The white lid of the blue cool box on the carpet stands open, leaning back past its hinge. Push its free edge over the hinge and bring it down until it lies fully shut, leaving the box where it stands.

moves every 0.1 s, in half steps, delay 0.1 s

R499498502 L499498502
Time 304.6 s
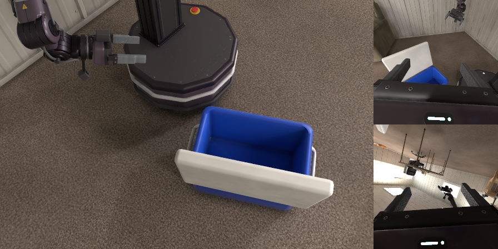C560 R460689415595527517473537589110e394605450 L580672474428530438439513578110e599590567

R499502502 L500502503
R499510502e501512498 L500510503e500512497
R502520501e500524500 L499522502e501524498
R502530501e499534502 L499532502e500536500
R499540502e501542498 L499540502e498542499
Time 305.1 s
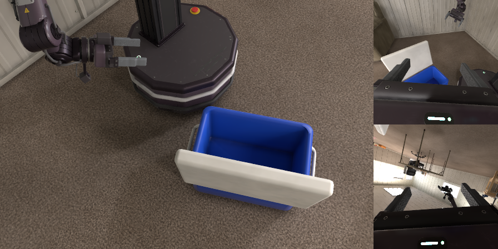C560 R460694415595527517473536589110e394609450 L580677474428530438439513578110e599595567

R499548502e505546496 L500548503e498548496
R500550503e506546495 L500550503e498550493
R500542503e502542497 L499542502e498544496
R499538502e501540498 L499538502e500540497
R499538502e501542498 L500538503e500542497
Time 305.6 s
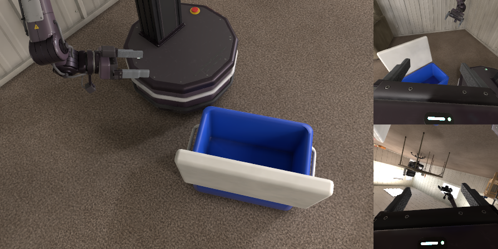C560 R460707415595527517473537589110e395621449 L580690474428530438439513578110e598607566

R499538502e500540500 L500538503e500542500
R502538501e500542500 L500538503e500542500
R502540501e500542500 L500540500e500542497
R499540502e500544500 L500540500e500544497
R499540502e500542500 L499540502e500544497
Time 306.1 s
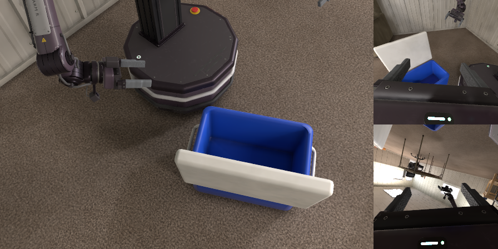C560 R460718415595527517473537589110e395633449 L580701474428530438439513578110e598618566

R499540502e500542500 L500540503e500542500
R500542503e501544498 L500542503e500544497
R500540503e500542500 L499540502e500542500
R499540502e500542500 L499540502e500544497
R499540502e501542498 L500540503e500544497
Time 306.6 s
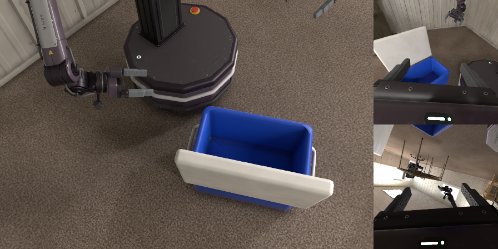C560 R460730415595527517473536589110e395645449 L580713474428530438439513578110e598630566

R500538500e500540500 L500538503e500540497
R500534500e499540502 L499536502e500540500
R499528502e495538506 L499530502e500536503
R500520503e495528506 L499520502e502526504
R500510503e498514503 L500508500
